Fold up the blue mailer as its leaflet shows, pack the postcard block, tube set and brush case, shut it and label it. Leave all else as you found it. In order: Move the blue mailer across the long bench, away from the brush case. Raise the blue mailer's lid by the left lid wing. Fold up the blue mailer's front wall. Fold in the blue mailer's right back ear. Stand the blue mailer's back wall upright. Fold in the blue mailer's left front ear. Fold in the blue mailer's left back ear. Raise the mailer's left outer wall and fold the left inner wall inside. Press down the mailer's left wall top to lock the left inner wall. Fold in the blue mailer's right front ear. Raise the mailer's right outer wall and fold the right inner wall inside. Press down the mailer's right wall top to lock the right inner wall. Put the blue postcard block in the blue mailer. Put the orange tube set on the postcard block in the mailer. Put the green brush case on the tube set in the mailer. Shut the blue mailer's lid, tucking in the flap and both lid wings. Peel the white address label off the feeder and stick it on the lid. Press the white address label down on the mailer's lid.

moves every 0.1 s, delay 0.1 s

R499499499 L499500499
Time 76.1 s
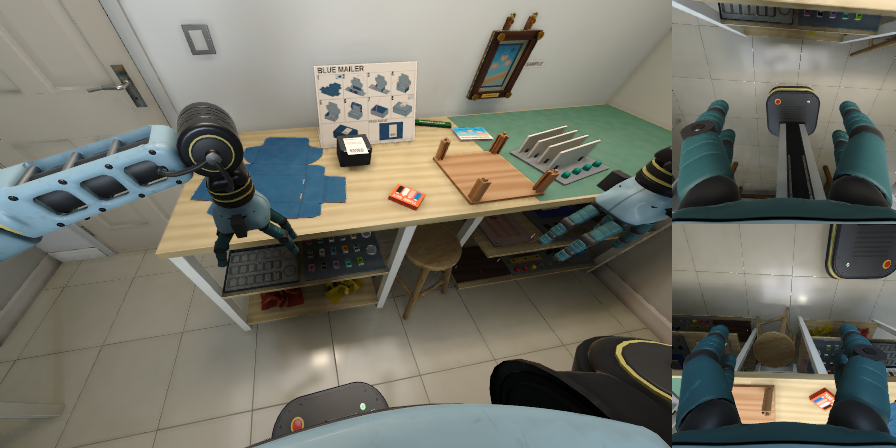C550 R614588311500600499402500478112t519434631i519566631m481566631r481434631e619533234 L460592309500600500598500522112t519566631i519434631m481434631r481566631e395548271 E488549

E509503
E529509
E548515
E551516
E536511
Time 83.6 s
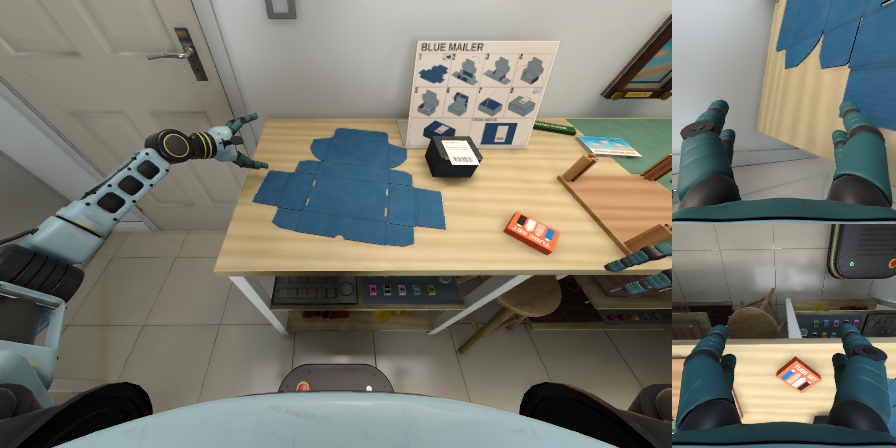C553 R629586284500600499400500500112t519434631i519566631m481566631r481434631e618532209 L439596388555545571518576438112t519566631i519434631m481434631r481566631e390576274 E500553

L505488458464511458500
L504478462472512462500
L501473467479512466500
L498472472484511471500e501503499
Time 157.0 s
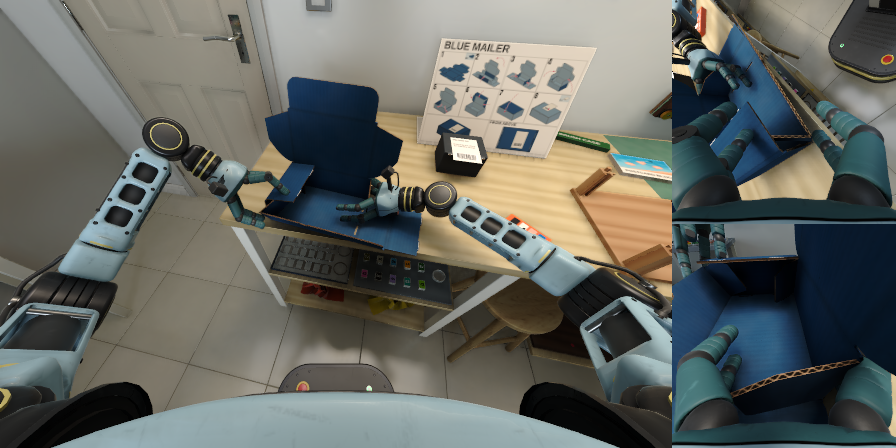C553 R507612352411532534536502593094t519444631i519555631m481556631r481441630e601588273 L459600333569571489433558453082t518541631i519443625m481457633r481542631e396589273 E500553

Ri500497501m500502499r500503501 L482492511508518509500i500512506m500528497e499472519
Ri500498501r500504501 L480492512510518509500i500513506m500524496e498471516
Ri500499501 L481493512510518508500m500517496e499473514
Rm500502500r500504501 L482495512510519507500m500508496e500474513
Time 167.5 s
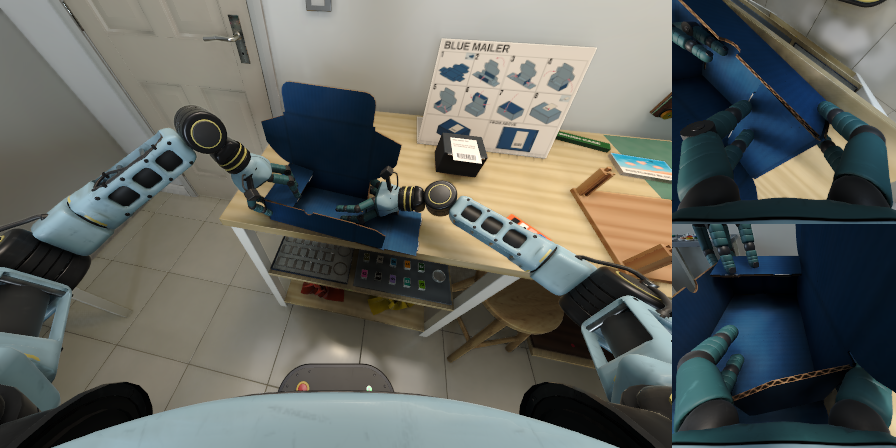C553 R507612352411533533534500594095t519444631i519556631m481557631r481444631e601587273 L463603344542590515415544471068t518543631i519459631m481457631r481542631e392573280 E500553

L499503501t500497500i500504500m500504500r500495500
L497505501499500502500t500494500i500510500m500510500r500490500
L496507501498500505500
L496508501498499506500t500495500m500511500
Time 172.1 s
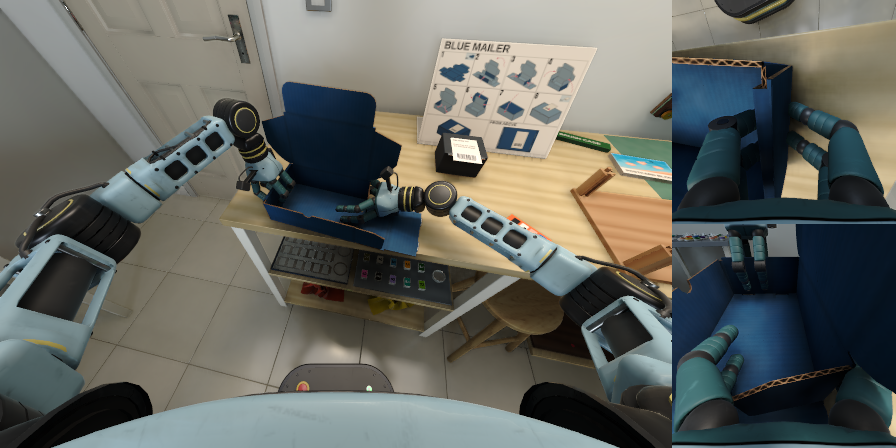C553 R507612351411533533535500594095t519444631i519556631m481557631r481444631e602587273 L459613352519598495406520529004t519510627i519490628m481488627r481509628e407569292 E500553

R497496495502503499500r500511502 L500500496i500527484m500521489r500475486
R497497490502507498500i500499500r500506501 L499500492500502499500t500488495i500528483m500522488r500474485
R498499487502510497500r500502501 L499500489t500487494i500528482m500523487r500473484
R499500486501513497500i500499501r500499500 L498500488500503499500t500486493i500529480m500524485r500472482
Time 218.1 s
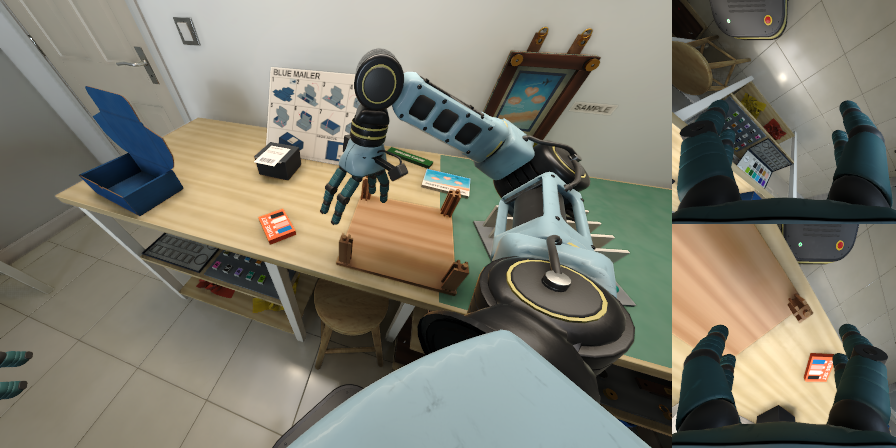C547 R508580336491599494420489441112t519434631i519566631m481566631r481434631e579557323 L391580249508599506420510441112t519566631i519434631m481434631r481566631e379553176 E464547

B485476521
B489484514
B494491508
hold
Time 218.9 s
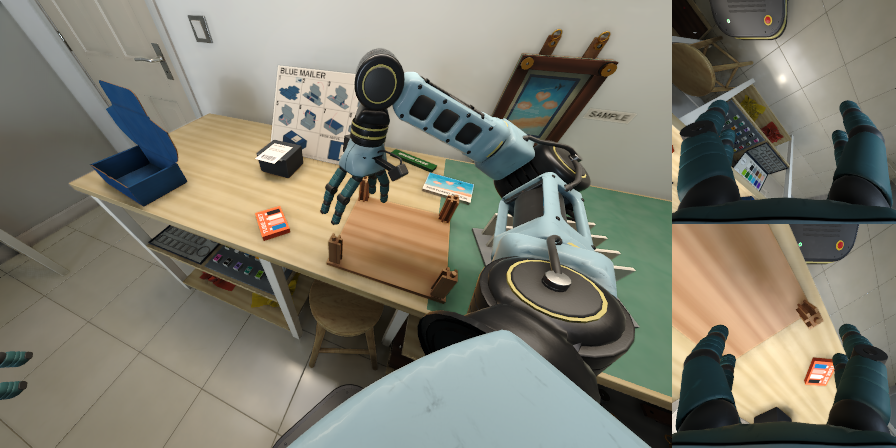C547 R508580335492599494420489441112t519434631i519566631m481566631r481434631e581557323 L391581249509599506420510441112t519566631i519434631m481434631r481566631e383553175 E464547

hold
hold
hold
R520500509501497500500
R540499519501495499500
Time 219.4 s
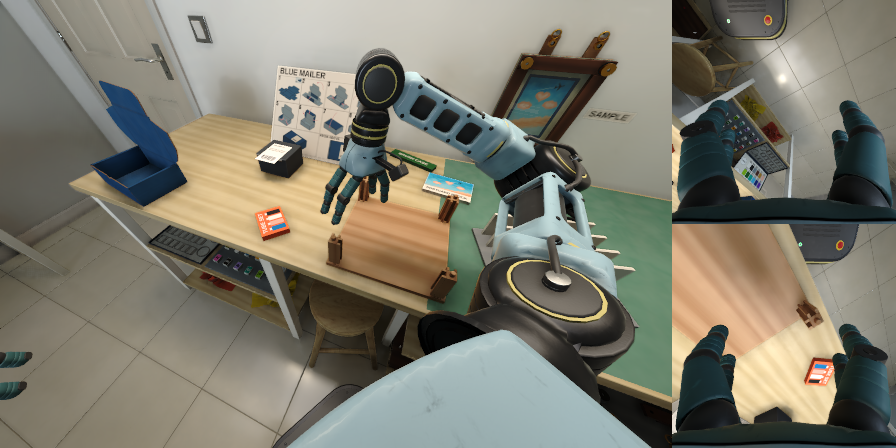C547 R508580335492599494420489441112t519434631i519566631m481566631r481434631e581557323 L391581249508599506420510441112t519566631i519434631m481434631r481566631e382553175 E464547

R556499526501493499500
R561499529501492499500
R562500530502491498500
R562500530502491498500
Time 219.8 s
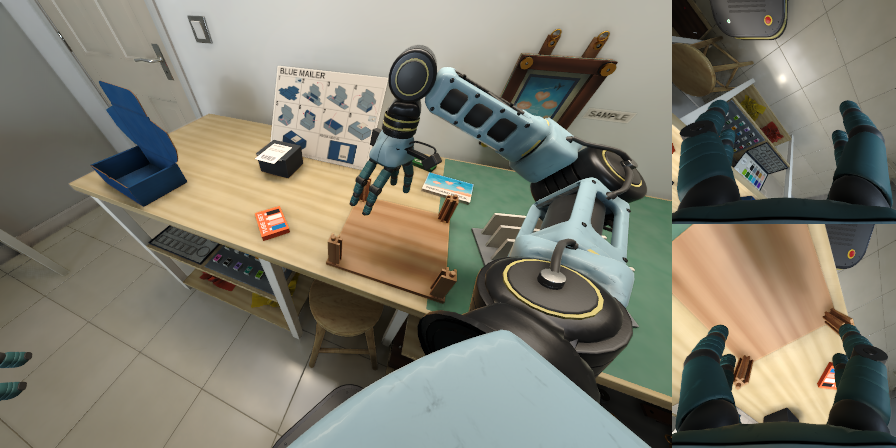C547 R525580344492600494425490434112t519434631i519566631m481566631r481434631e590554315 L391580249508599506420510441112t519566631i519434631m481434631r481566631e382553175 E464547

R562500530502492498500
R562499530502492498500
R562499530502492498500
R562499530502492498500
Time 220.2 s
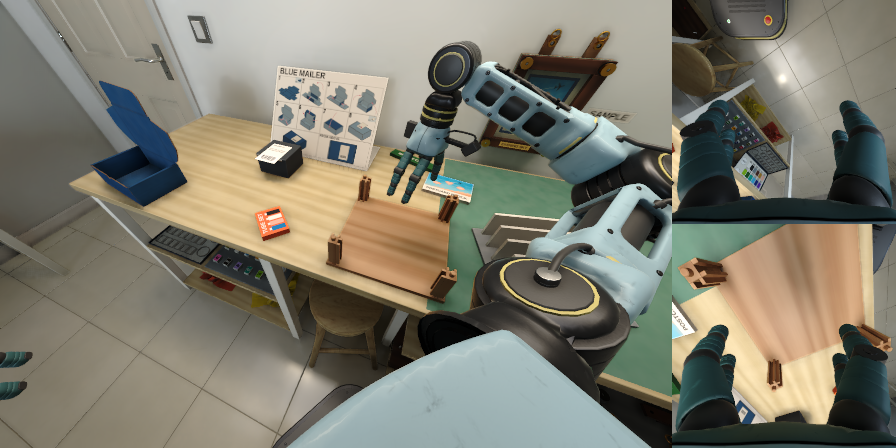C547 R545580354494600495432493427112t519434631i519566631m481566631r481434631e598550306 L391580249508599506420511441112t519566631i519434631m481434631r481566631e382553175 E464547

R562500530502492498500
R562500530502492498500
R562500531502491497500
R560500533503491497500
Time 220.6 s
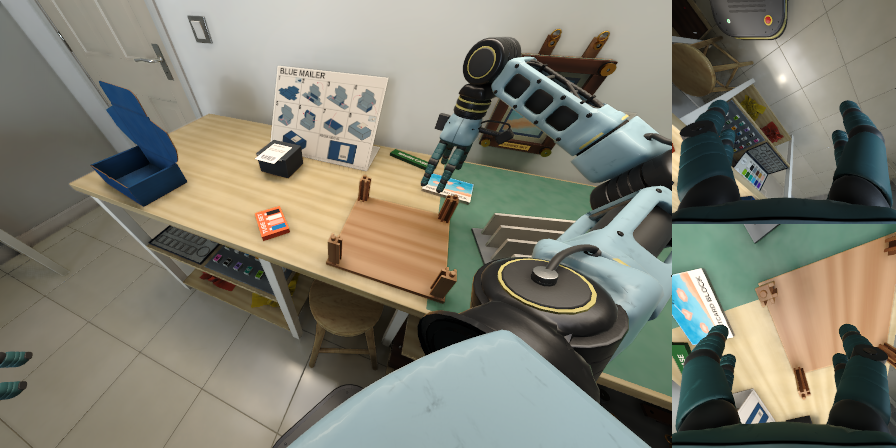C547 R565580365496600496439494421112t519434631i519566631m481566631r481434631e601548302 L391580249508599506420510441112t519566631i519434631m481434631r481566631e382553175 E464547

R553502538503491497500
R545505545503492498500
R536509551503492498500
R528515555502493498500
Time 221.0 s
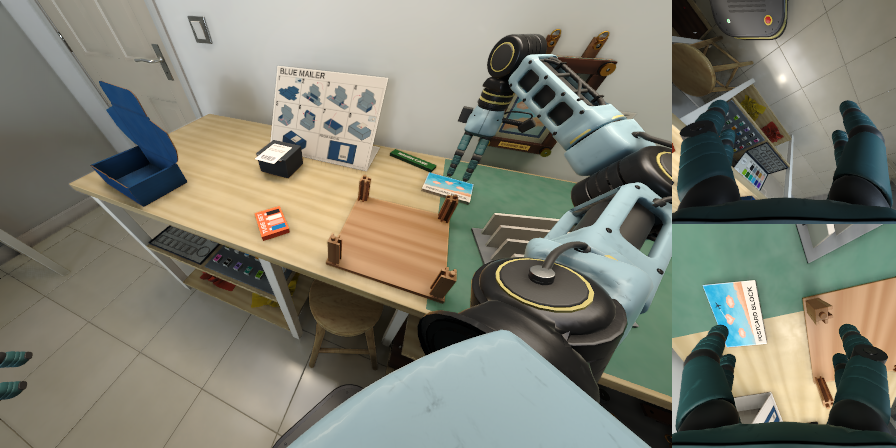C547 R582581378498600498447497415112t519434631i519566631m481566631r481434631e598550306 L391580249508599506420510441112t519566631i519434631m481434631r481566631e382553175 E464547

R522526554502494498500e453514546 Le501500501
R516533548
R510527532501498497500
hold
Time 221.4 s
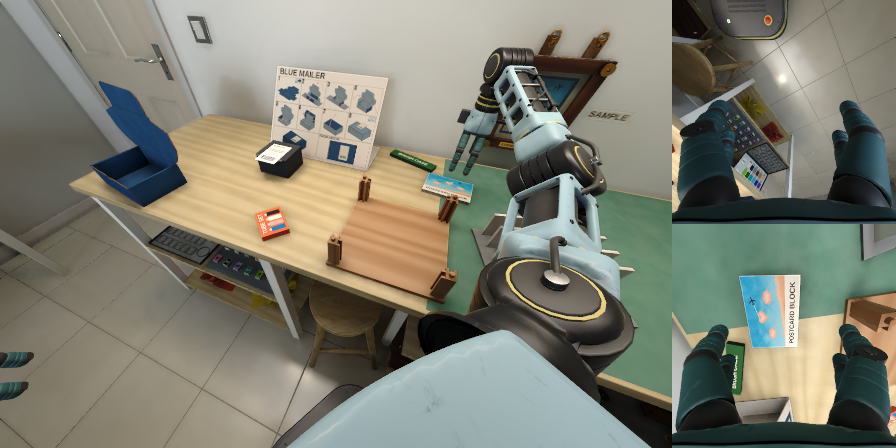C547 R590590395497600499452498412112t519434631i519566631m481566631r481434631e584556320 L391581249508599506420510441112t519566631i519434631m481434631r481566631e382554174 E464547

hold
hold
hold
hold
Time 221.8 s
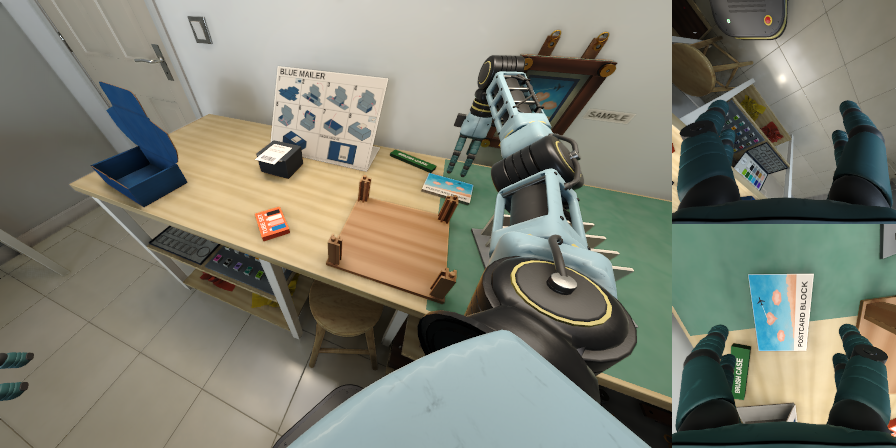C547 R591593398500600500452499412112t519434631i519566631m481566631r481434631e578555324 L391581249508599506420510441112t519566631i519434631m481434631r481566631e382554174 E464547

hold
hold
R499499499
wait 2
R500513500
R500527501
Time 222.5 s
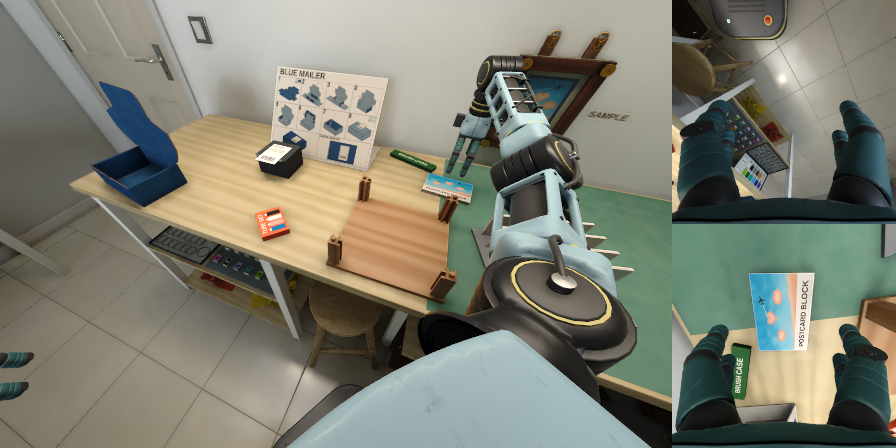C547 R590593398500600500452500412112t519434631i519566631m481566631r481434631e578555324 L391581249508599506420510441112t519566631i519434631m481434631r481566631e382554174 E464547

R501538501
R501542501
R501543500
R500542500
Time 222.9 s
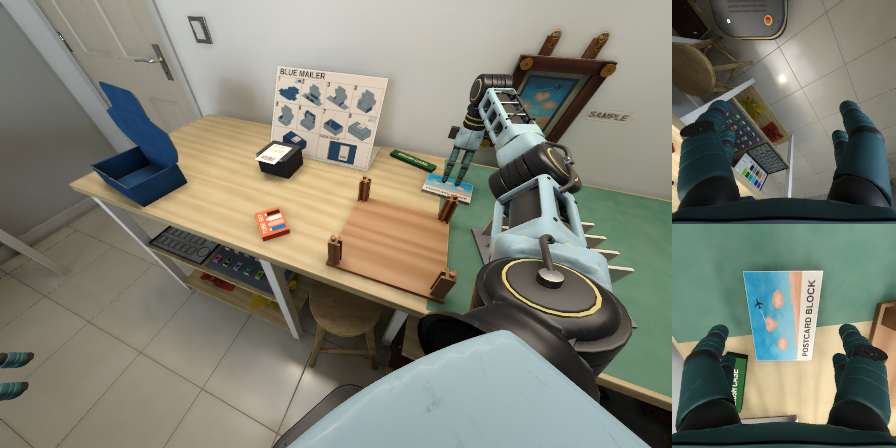C547 R590603398500600500452500412112t519434631i519566631m481566631r481434631e579559324 L391581249508599506420510441112t519566631i519434631m481434631r481566631e382554174 E464547

R500535499
R500526499
hold
R500506498
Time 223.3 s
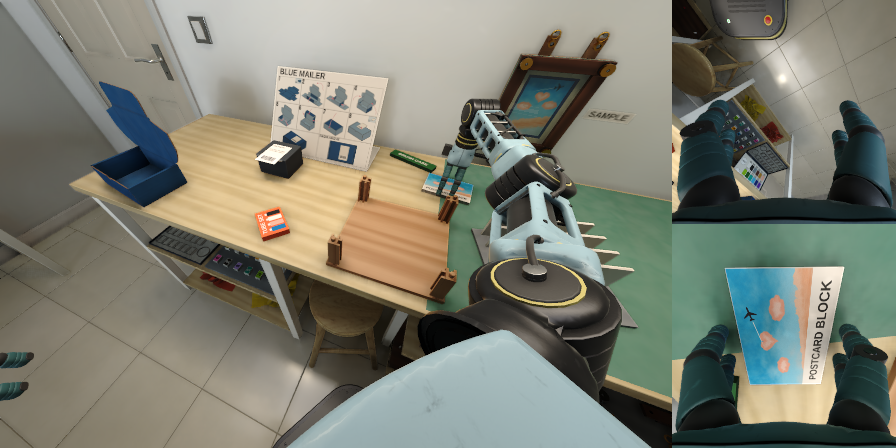C547 R591616399500600500452500412112t519434631i519566631m481566631r481434631e579563323 L391581249508599506420510441112t519566631i519434631m481434631r481566631e382554174 E464547

hold
Rt500506500i500494500m500494500r500506500
Rt500508501i500495501m500495501r500505501
R500499499t500506502i500489503m500490503r500511503
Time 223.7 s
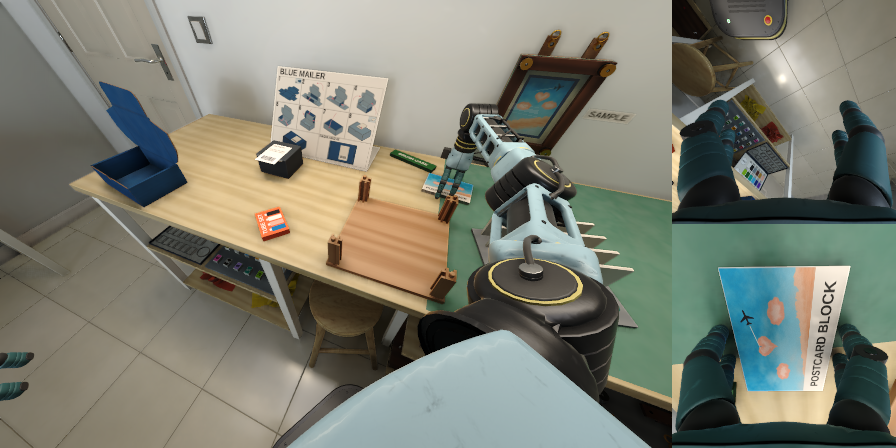C547 R591618399500600500452500412112t519435631i519565631m481565631r481435631e580564323 L391581249508599506420510441112t519566631i519434631m481434631r481566631e382554174 E464547

Rt500504500i500496500m500496500r500504500
Rt500498499i500502499m500502499
Rt500503500i500495501m500495501r500505501
Rt500510503i500483504m500483504r500516504
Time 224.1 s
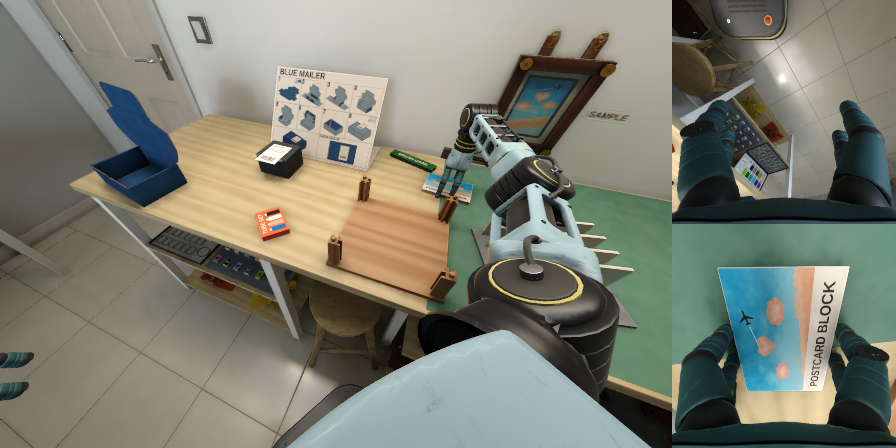C547 R591618399500600500452500412105t519440631i519561631m481561631r481441632e580564323 L391581249508599506420510441112t519566631i519434631m481434631r481566631e382554174 E464547

Rt500516503i500474504m500474504r500525504
hold
Rr500525503
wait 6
R500494499
R500485499
R500466499
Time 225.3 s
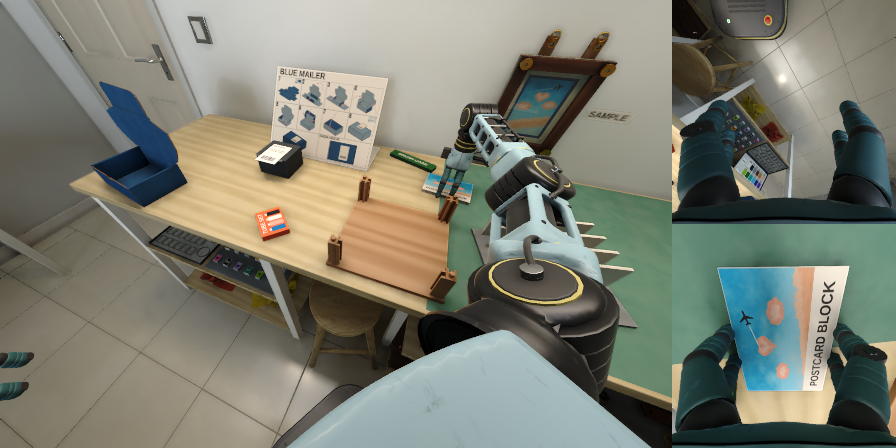C547 R591617399500600500452500412100t519442632i519558632m481558633r481442633e580564323 L391581249508599506420510441112t519566631i519434631m481434631r481566631e382554174 E464547

R499447498
R498436496
R494435494500499500500
R484446488500497500500
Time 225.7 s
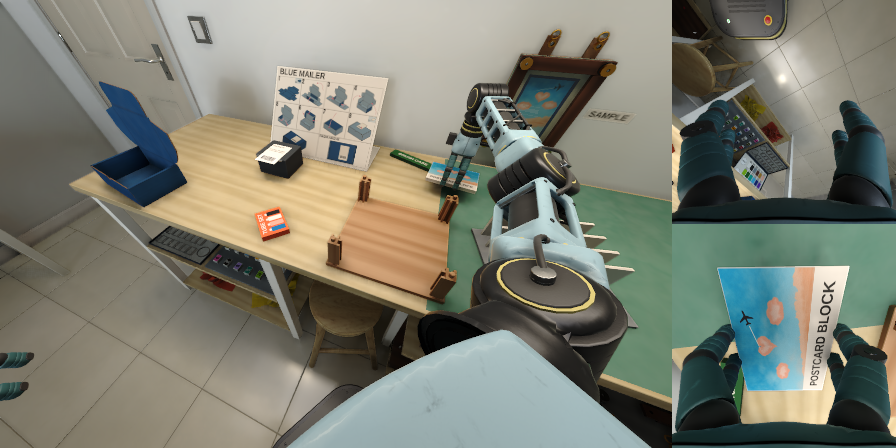C547 R590604399500600500452500412100t519442632i519558632m481558633r481442633e579559323 L391581249508599506420510441112t519566631i519434631m481434631r481566631e382554174 E464547

R471459480500495500500
R458474471500493500500
R449485464500492500500
R443491459499491500500
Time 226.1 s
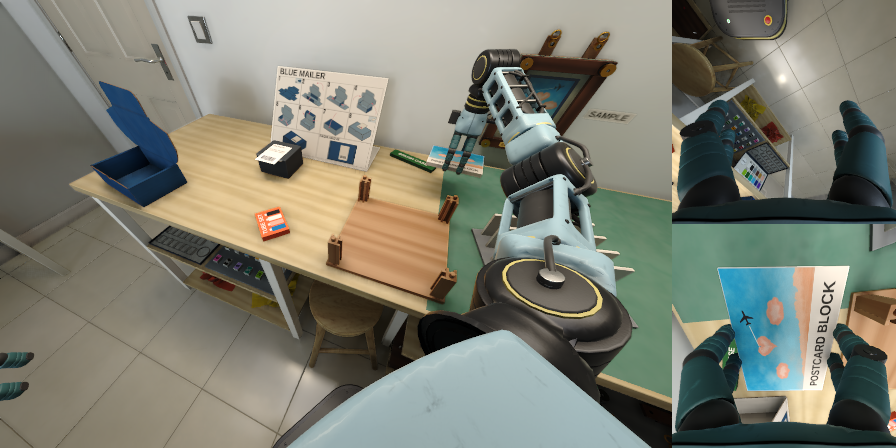C547 R583589394500600501456501410100t519442632i519558632m481558633r481442633e584557321 L391581249508599506420510441112t519566631i519434631m481434631r481566631e382554174 E464547

R440494457499490501500
R439495457499490501500
R439495458498490501500
R440494458498490501500
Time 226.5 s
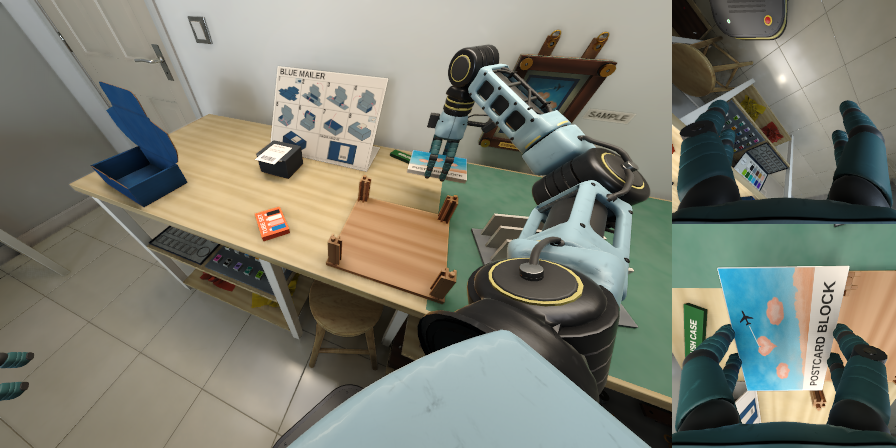C547 R564586382501600502466502406100t519442632i519558632m481558633r481442633e592555314 L391581249508599506420510441112t519566631i519434631m481434631r481566631e382554175 E464547

R440494458499490501500
R440494458499490501500
R440494459499490501500
R440494459499490501500
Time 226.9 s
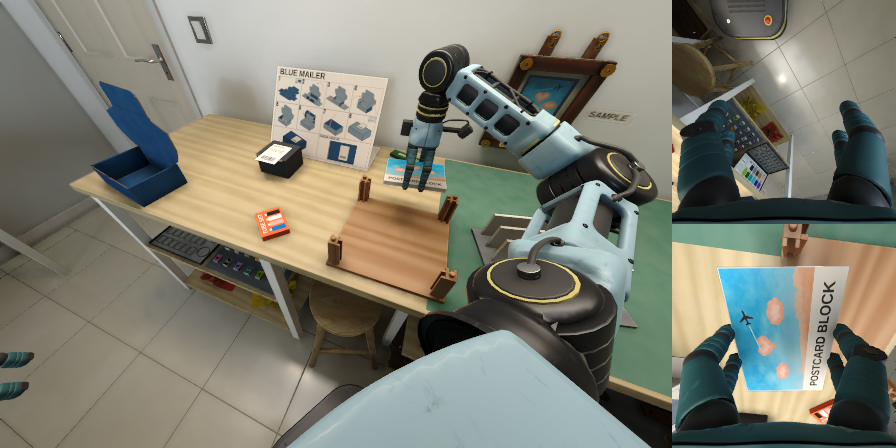C547 R545584369501600501476502403100t519442632i519558632m481558633r481442633e592555314 L391581249508599506420510441112t519566631i519434631m481434631r481566631e382554175 E464547

R440494460499490501500
R440494459499491501500e474507522
R440494459499491501500e470502523
R440493459499490501500e467499523
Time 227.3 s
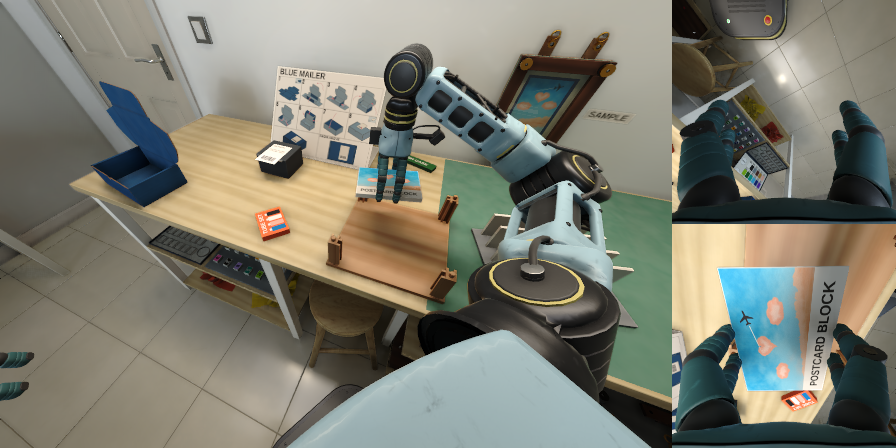C547 R526582356501600501487501401100t519442632i519558632m481558633r481442633e585559320 L391581249508599506420510441112t519566631i519434631m481434631r481566631e382554175 E464547

R442493460499490501500e463498523
R447495464499488501500e462497521
R453497468499486501500e466495517
R464500476499482501500e474494512
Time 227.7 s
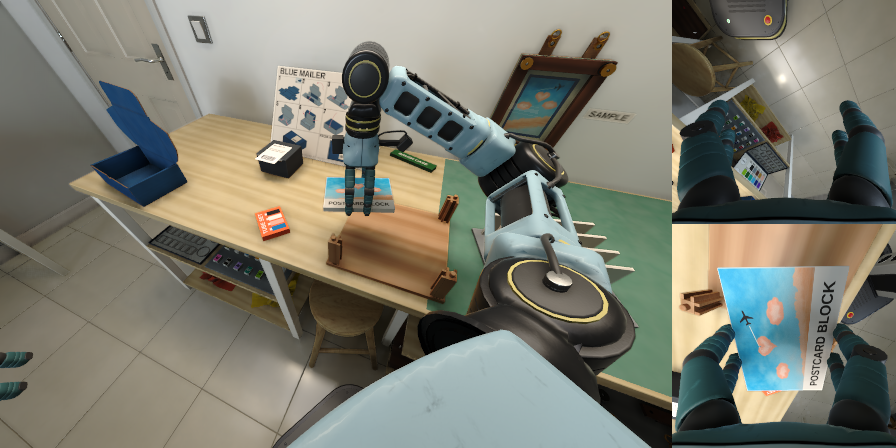C547 R507580343501600501498501400100t519442632i519558632m481558633r481442633e574558327 L391581249508599506420510441112t519566631i519434631m481434631r481566631e382554175 E464547

R475502483500479501500e483492508
R483504489500476500500e490489504 Le500502501
R487504492500475500500e494488502
R488504493499475500500e494490502
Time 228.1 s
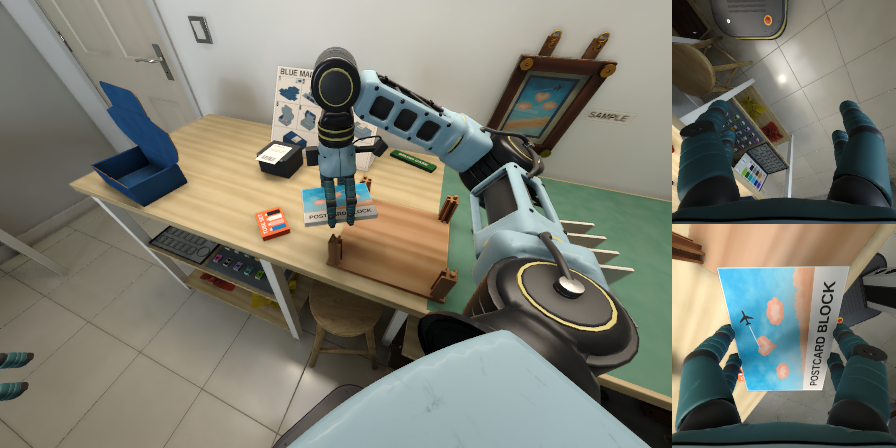C547 R498581337500600500516500401100t519442632i519558632m481558633r481442633e567556330 L391581249508599506420510441112t519566631i519434631m481434631r481566631e383554175 E464547

R488504493499475500500e493492502 Le500498500
R488504493500475500500e494492502
R489504494500477501500
R493503496500483501500
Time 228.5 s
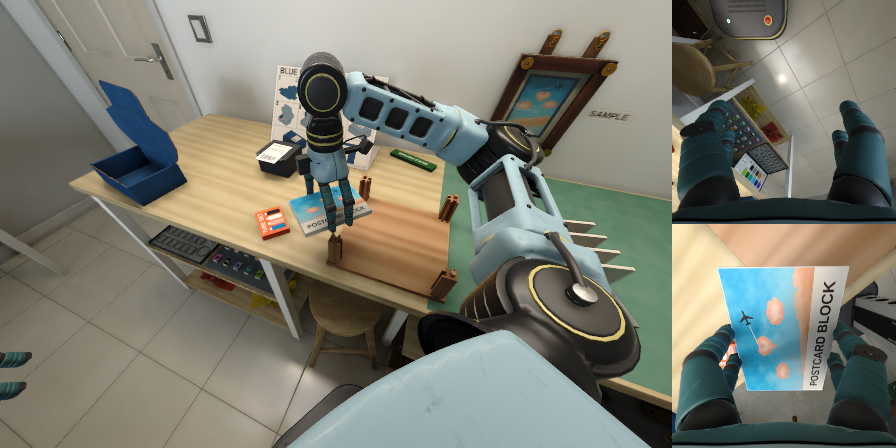C547 R493582335501600500547500412100t519442632i519558632m481558633r481442633e565552331 L391580249508599506420510441112t519566631i519434631m481434631r481566631e383553175 E464547

hold
R499500499
hold
hold
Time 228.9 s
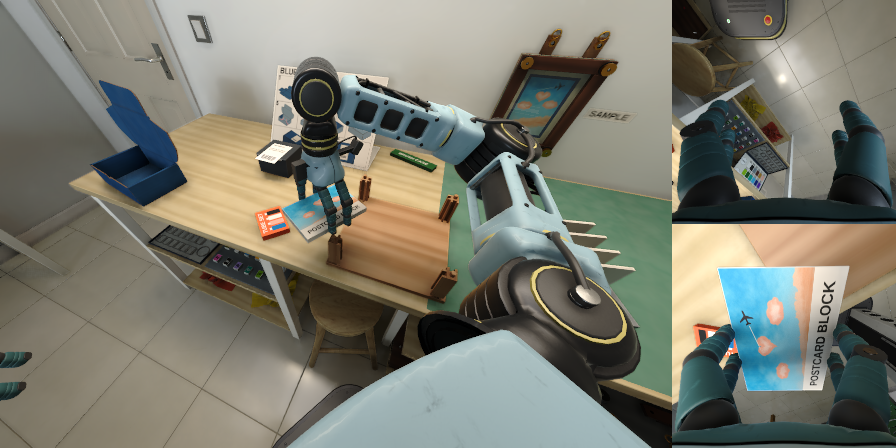C547 R491583334500600500559500420100t519442632i519558632m481558633r481442633e564551331 L391580249508599506420510441112t519566631i519434631m481434631r481566631e383553175 E464547

hold
hold
hold
R502499499
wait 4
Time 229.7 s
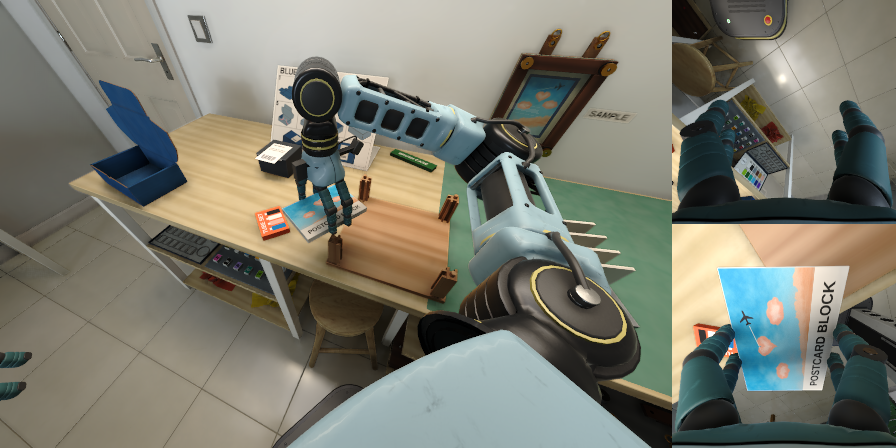C547 R491583334500600500559500420100t519442632i519558632m481558633r481442633e564551331 L391580249508599506420510441112t519566631i519434631m481434631r481566631e383553175 E464547

B501502499
B505506495
B510513489
B516519482
B522526477
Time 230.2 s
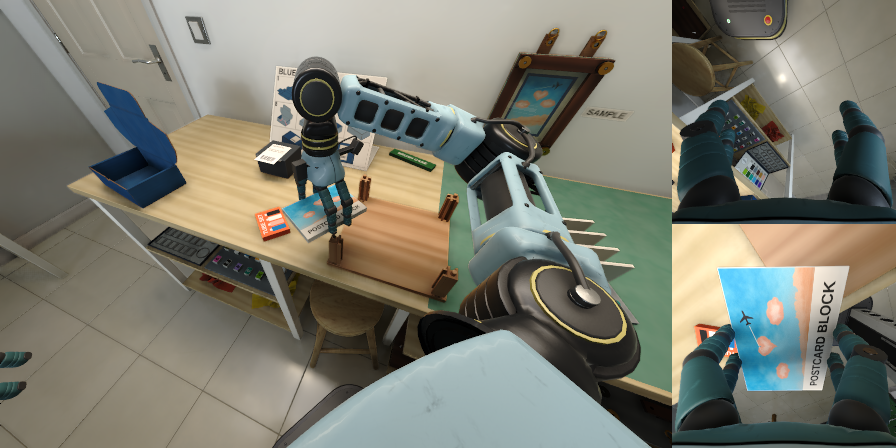C547 R490583334499600500559500420100t519442632i519558632m481558633r481442633e563551331 L391580249508599506420510441112t519566631i519434631m481434631r481566631e381553175 E464547

B527532472
B531537467
B535541462
B539546459
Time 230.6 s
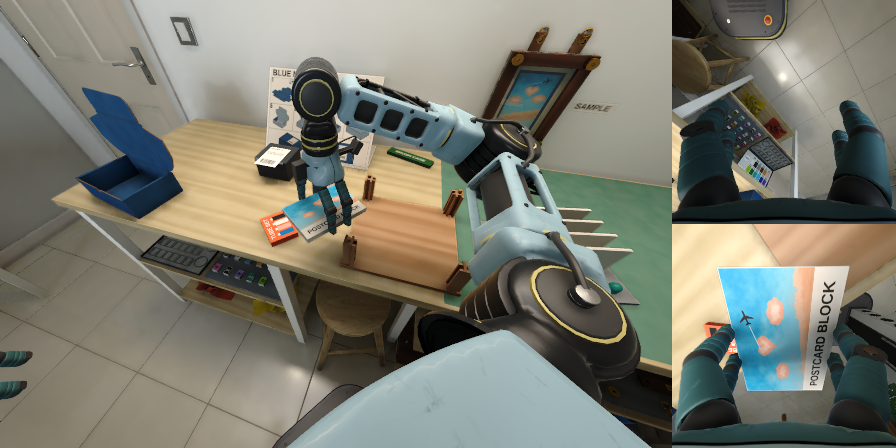C547 R490583334500600500559500420100t519442632i519558632m481558633r481442633e562551330 L391580249508599506420510441112t519566631i519434631m481434631r481566631e379553177 E464547

B542549456
B545551453
B547553452
R501500500 B547554451
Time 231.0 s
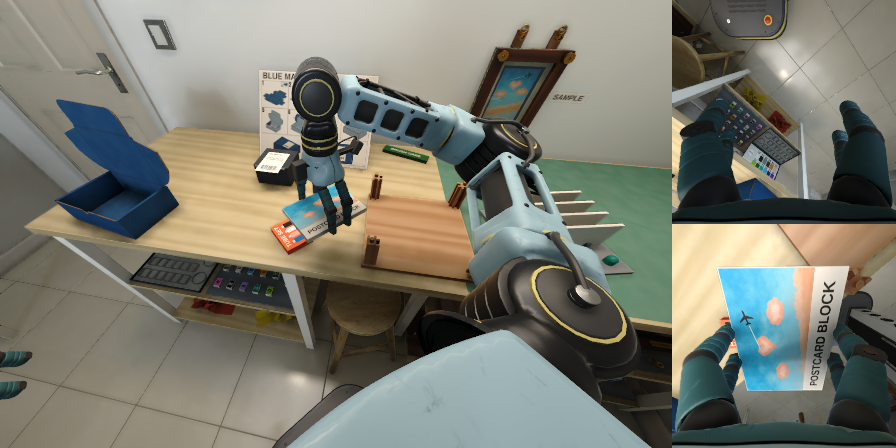C547 R491583334500600500559500420100t519442632i519558632m481558633r481442633e562551331 L391580249508599506420510441112t519566631i519434631m481434631r481566631e378553178 E464547

B547554451
B546553451
B545552453
B543550455
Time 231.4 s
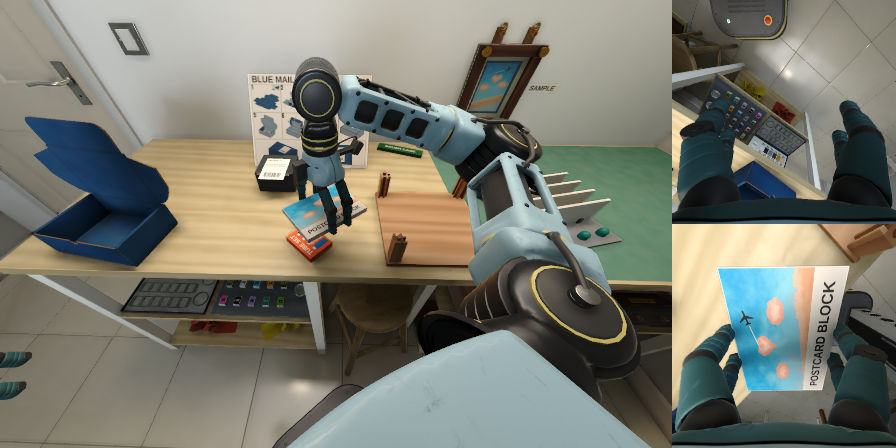C547 R491583334500600500559500419100t519442632i519558632m481558633r481442633e564551331 L391580249508599506420511441112t519566631i519434631m481434631r481566631e383553175 E464547

B540547458
B537543461
B533538465
B528533470
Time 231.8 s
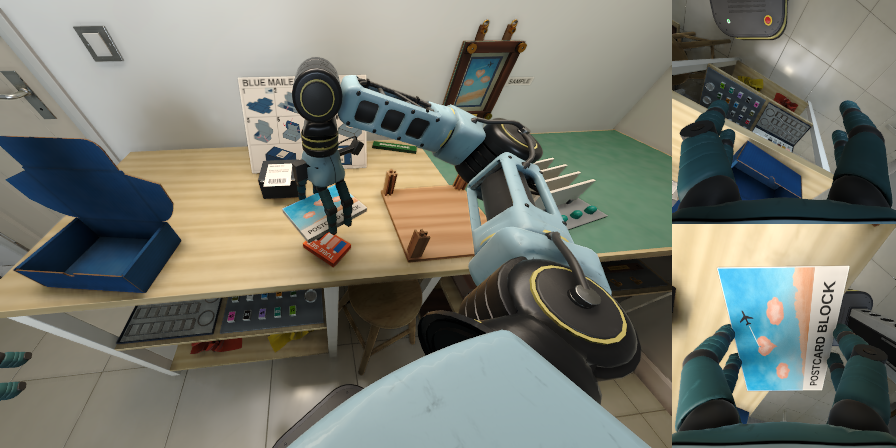C547 R491583334500600500559500419100t519442632i519558632m481558633r481442633e563551330 L391581249509599506420511441112t519566631i519434631m481434631r481566631e380553176 E464547

B523528475
B518522481
B513515486
B507508492
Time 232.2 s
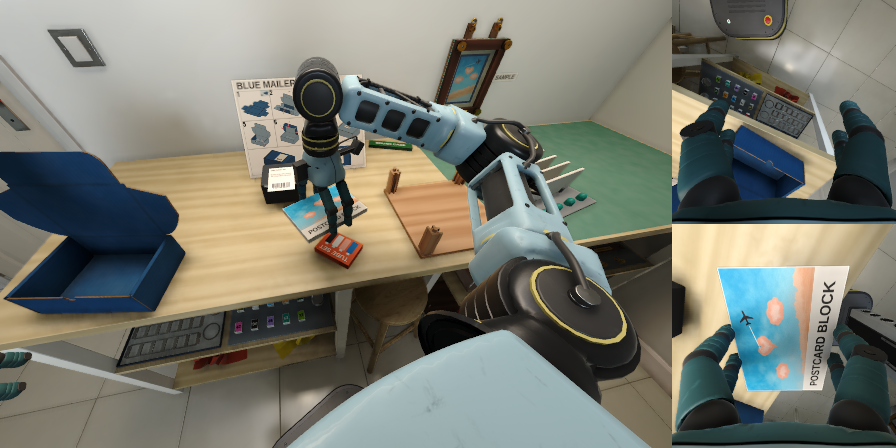C547 R491583334500600500559500419100t519442632i519558632m481558633r481442633e565551331 L392581249509599506420511441112t519566631i519434631m481434631r481566631e383553174 E464547

B502504496
B500507496
B501515491
B502524485
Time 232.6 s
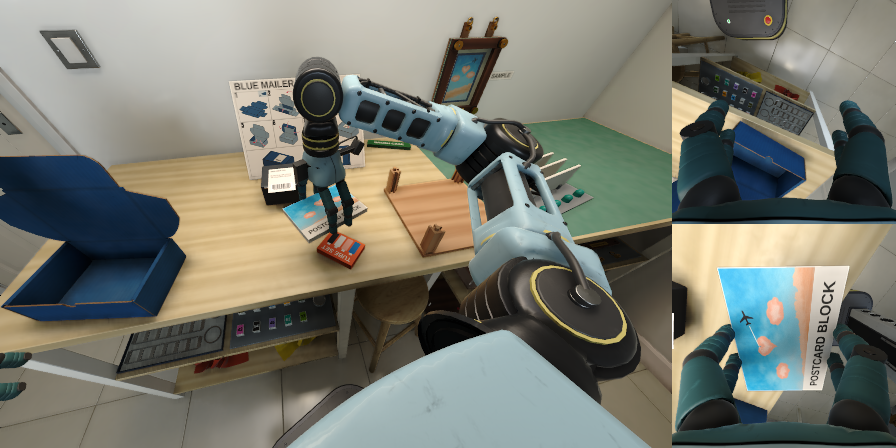C547 R491583334499600500559500419100t519442632i519558632m481558633r481442633e563551330 L391580249508599506420510441112t519566631i519434631m481434631r481566631e382553174 E464547

B504532479
B505540474
B505547469
B506552465
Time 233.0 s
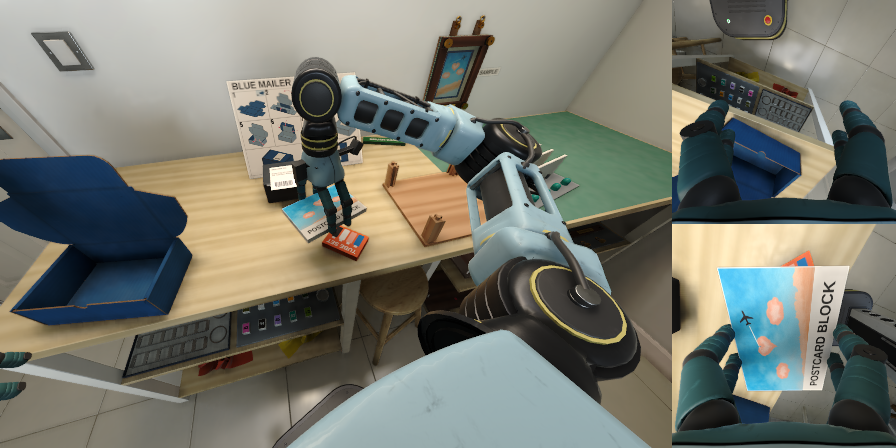C547 R491583334500600500559500420100t519442632i519558632m481558633r481442633e563551331 L391580249508599506420510441112t519566631i519434631m481434631r481566631e382553174 E464547

B507557461
B508562459
B508566456
B509569454
